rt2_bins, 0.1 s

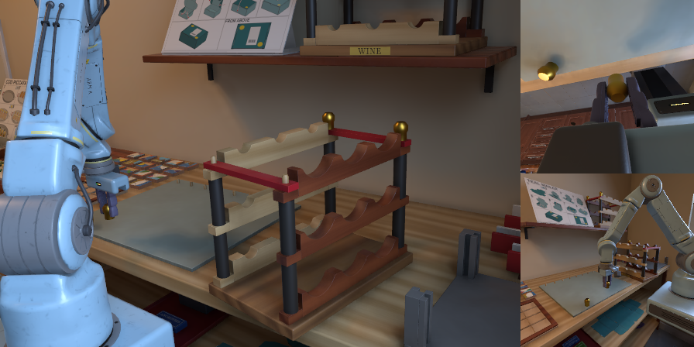R 366 309 86, 1 0 -100, -1 -100 0, 25. Camera -258 -655 492, 74 60 -30, 61 -79 -6

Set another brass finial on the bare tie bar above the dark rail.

0 123 113 138 128 128 127 255
